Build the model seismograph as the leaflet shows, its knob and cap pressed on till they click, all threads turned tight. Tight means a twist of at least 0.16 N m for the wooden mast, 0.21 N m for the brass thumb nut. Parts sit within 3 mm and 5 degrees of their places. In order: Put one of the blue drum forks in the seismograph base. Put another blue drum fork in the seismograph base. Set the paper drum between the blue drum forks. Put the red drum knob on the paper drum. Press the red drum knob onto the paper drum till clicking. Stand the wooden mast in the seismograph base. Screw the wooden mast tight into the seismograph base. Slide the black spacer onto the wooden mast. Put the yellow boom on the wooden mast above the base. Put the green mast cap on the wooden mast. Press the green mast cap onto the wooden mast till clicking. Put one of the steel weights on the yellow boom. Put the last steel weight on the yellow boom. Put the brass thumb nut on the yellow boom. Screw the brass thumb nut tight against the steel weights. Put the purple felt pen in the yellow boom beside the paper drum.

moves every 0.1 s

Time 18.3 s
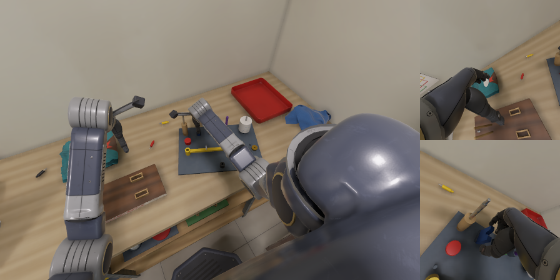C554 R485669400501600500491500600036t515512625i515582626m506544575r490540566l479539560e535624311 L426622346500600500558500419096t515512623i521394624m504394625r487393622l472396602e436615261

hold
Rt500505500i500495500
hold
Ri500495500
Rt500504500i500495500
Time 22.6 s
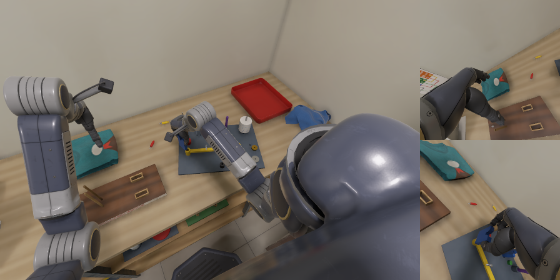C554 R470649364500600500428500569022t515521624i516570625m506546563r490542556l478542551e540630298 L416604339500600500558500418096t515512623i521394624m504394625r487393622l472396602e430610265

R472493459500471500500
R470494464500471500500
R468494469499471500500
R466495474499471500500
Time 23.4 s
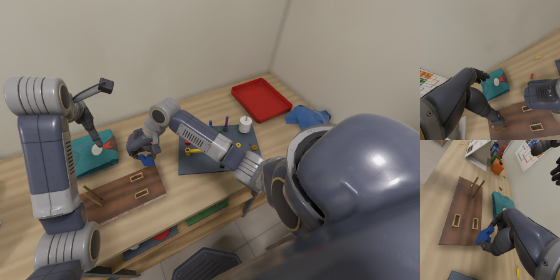C554 R439646341501600501401501487022t516521624i515570625m506546563r490543556l478542551e531622315 L416604339500600500558500419096t515512623i521394624m504394625r487393622l472396602e430610265

R462501489500474501500
R466507490500477501500 L500499498
R474514492499483501500t501524493
R485520495500490501500
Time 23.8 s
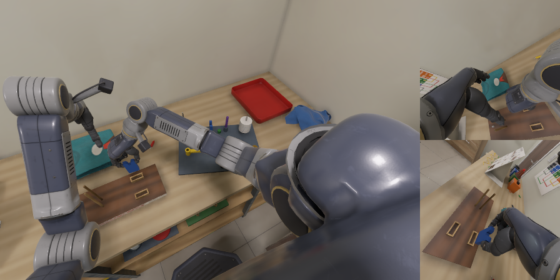C554 R426650337500600500410501457021t516521624i515570625m506546563r490543556l478542551e519613323 L416604339500600500558500419096t515512623i521394624m504394625r487393622l472396602e430610265

R494521498500495501500
R499517499
R500510499500500500500
R500505499
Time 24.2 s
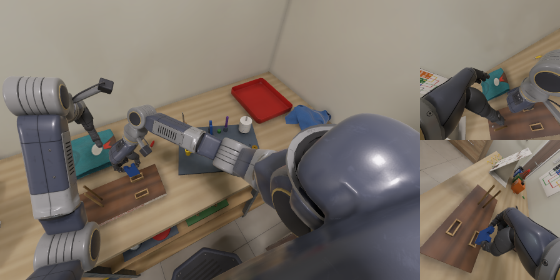C554 R424657337500600500411500454021t516522624i515570625m506546563r490543556l478542551e516613322 L416604339500600500558500418096t515512623i521394624m504394625r487393622l472396602e430610265

R500503499t500523494
hold
hold
hold
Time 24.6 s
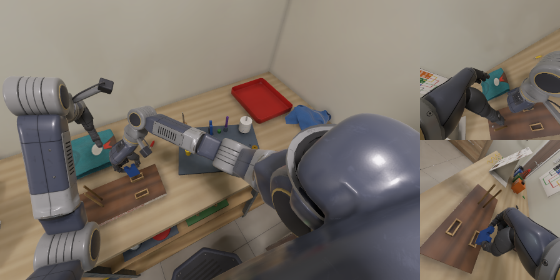C554 R425658337500600500411500455021t515522624i515570625m506546563r490543556l478542551e517614322 L416604339500600500558500419096t515512623i521394624m504394625r487393622l472396602e430610265

hold
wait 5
R501499500e501497504
hold
hold
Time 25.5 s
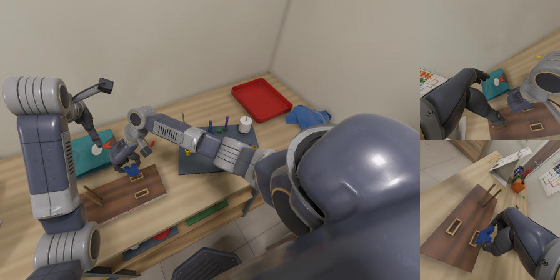C554 R425657338500600500411500455021t515522624i515570625m506546563r490543556l478542551e517613323 L416604339500600500558500418096t515512623i521394624m504394625r487393622l472396602e430610265

hold
R501501498
R501503498
R501504497
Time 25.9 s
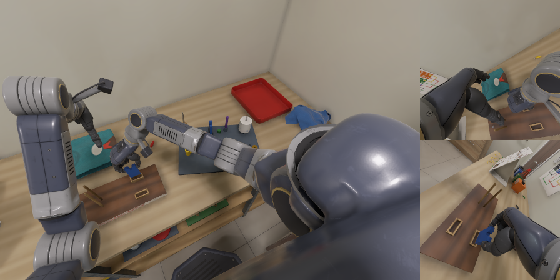C554 R425659337500600500411500455021t515522624i515570625m506546563r490543556l478542551e517613322 L416604339500600500558500418096t515512623i521394624m504394625r487393622l472396602e430610265

R501504497
R501505498
R501505499
R501505499
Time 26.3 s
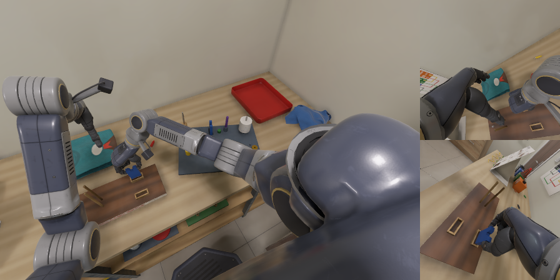C554 R425661337500600500411500455021t515522624i515570625m506546563r490543556l478542551e517614321 L416604339500600500558500418096t515512623i521394624m504394625r487393622l472396602e430610265

R501504498
R501504498
R501504499
R500505499
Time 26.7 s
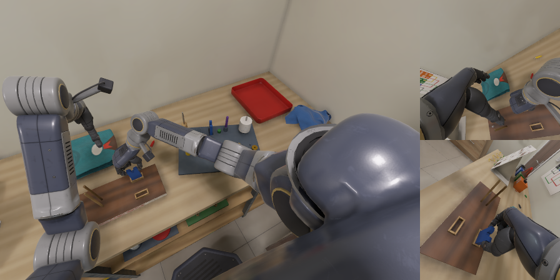C554 R425663337500600500411500455021t515522624i515570625m506546563r490543556l478542551e517615321 L416604339500600500558500419096t515512623i521394624m504394625r487393622l472396602e430610265

R500505499
R501505500
R501504500
R501503499
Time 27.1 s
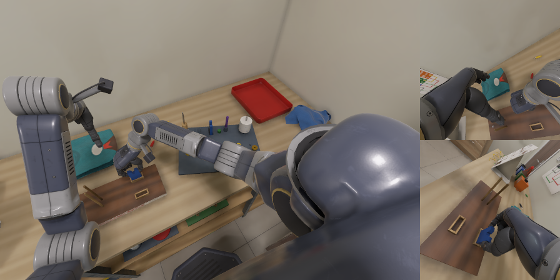C554 R425666337500600500411500455021t515522624i515570625m506546563r490543556l478542551e517615320 L416604339500600500558500419096t515512623i521394624m504394625r487393622l472396602e430610265

hold
hold
Rt501516496i503483496
Rt500505499i501495499
Rt500499500i500501500
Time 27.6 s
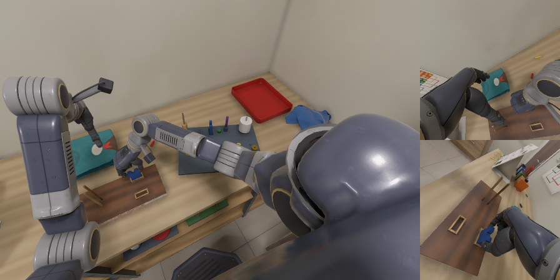C554 R425666337500600500411500455022t515521624i515571625m506546563r490543556l478542551e517615320 L416604339500600500558500418096t515512623i521394624m504394625r487393622l472396602e430610265

Rt500498500i499502500
Rt500497500i500503500
Rt500496500i500503500m500500501
Rt500491500i500509500m500499505r500498504l500499501
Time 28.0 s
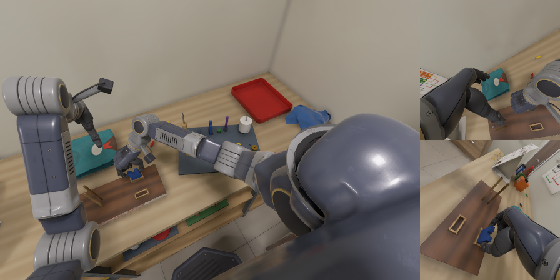C554 R425666337500600500411500455027t515518624i515575625m506546563r490543556l478542551e517615320 L416604339500600500558500418096t515512623i521394624m504394625r487393622l472396602e430610265

Rt500493500m500499506r500499504l501498505
Ri500505500m500500506r500500505l500499504
Rm500500506r500499505l501499506
Rm500499505r500499504
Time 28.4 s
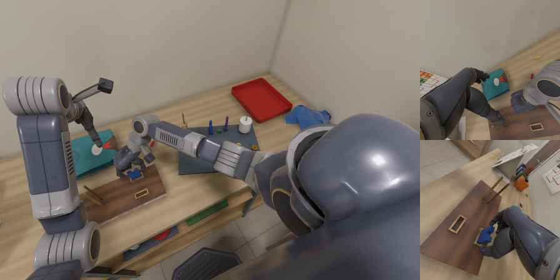C554 R425666337500600500411500455037t514511624i515582625m506545571r490541562l478540556e517615320 L416604339500600500558500419096t515512623i521394624m504394625r487393622l472396602e430610265

Rr500499503l501499503
R500497499r500500502
R500491499m500500501l500500501
R501484500r500500501
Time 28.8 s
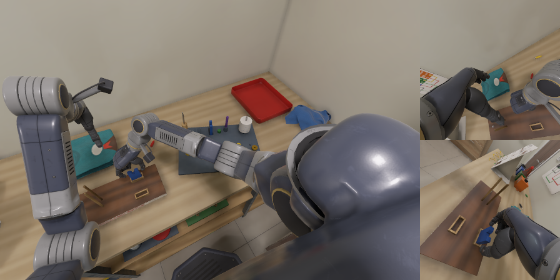C554 R425664337500600500411500455037t515511624i515582625m506544574r490541565l479539559e517615321 L416604339500600500558500418096t515512623i521394624m504394625r487393622l472396602e430610265

R503477501500501500500
R507471504500504500500
R515469510500511499500
R524471518500517499500
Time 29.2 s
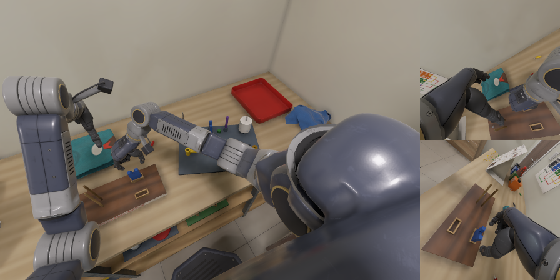C554 R428652340500600501407501462037t515511624i515582625m506544574r490540566l478539559e521615322 L416604339500600500558500418096t515512623i521394624m504394625r487393622l472396602e430610265

R532478525500523500500
R537484530500527500500
R539487532499528500500e525509492
R539489532500529500500e522507492
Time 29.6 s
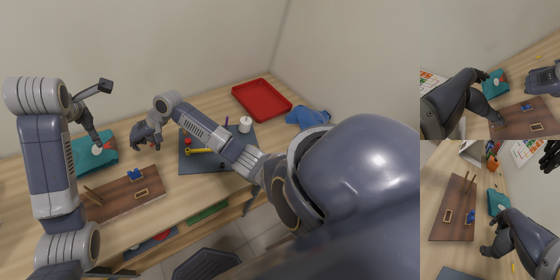C554 R444644353500600500400500501037t515511624i515582625m506544574r490540566l478539559e532619319 L416604339500600500558500418096t515512623i521394624m504394625r487393622l472396602e430610265

R539492532500529499500
R539495532500529499500
R539498532500529500500
R539500532500528500500
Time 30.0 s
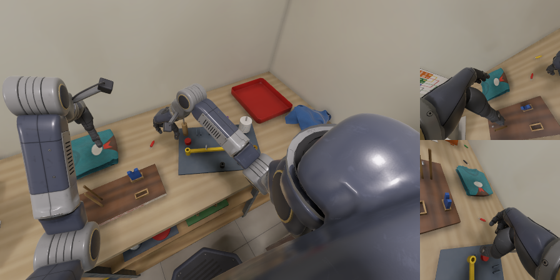C554 R461642368499600499411500545037t515511624i515582625m506544574r490540566l478539559e539623313 L416604339500600500558500418096t515512623i521394624m504394625r487393622l472396602e430610265

R539501532501528499500
R539500532501529499500
R539500531500529499500
R538500531500529499500
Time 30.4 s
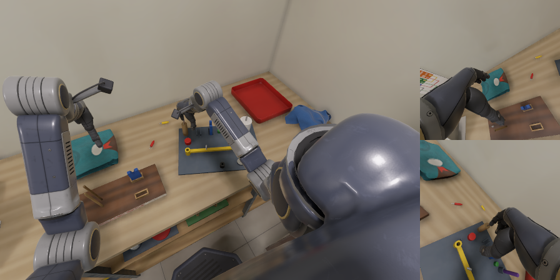C554 R479643383500600499439500579037t515511624i515582625m506544574r490540566l478539559e541625310 L416604339500600500558500418096t515512623i521394624m504394625r487393622l472396602e430610265

R538500532501528499500e504497505
R537502530501527500500e504496507
R533506527501524500500
R527511522500520499500
